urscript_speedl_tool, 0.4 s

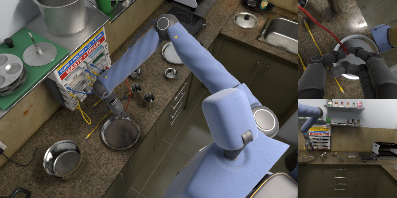R -157 1364 795, 23 97 10, 42 -1 -91, 0, tips 0 -13 169, 15 8 175, -15 -25 119. Base. Camera 1502, 0 83 55, 100 0 0

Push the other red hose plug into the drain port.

speedl(in_tool([-0.020, -0.019, -0.059, 0.07, -0.40, 0.92]), a=5)
rq_move(255)
set_thumb([0.000, 0.000, 0.000])
set_index([0.000, 0.000, 0.000])
set_middle([0.000, 0.000, 0.000])
set_base([0.000, 0.000, 0.000])
